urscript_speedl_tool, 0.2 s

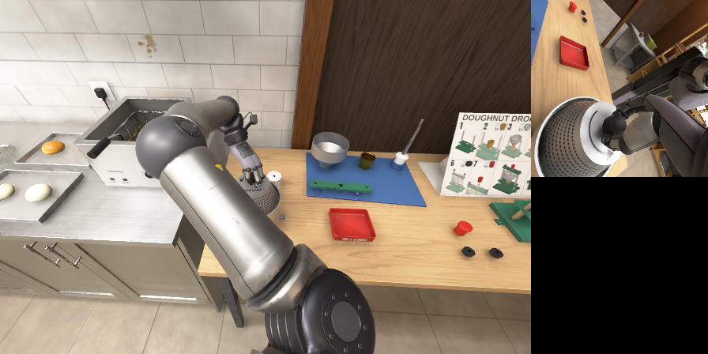R -37 456 450, 0 100 0, 58 0 -81, 29, tips 13 18 104, 20 60 105, 5 60 105, -8 36 47. Base. Head -61 45. Camera 646, 0 71 71, 100 0 0

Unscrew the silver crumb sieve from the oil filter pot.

speedl(in_tool([0.000, 0.000, 0.000, 0.01, -0.02, -2.12]), a=5)
rq_move(209)
set_thumb([0.000, 0.000, 0.000])
set_index([0.000, 0.000, 0.000])
set_middle([0.000, 0.000, 0.000])
set_ring([0.000, 0.000, 0.000])
set_base([0.000, 0.000, 0.00])
set_head([0.00, 0.00])
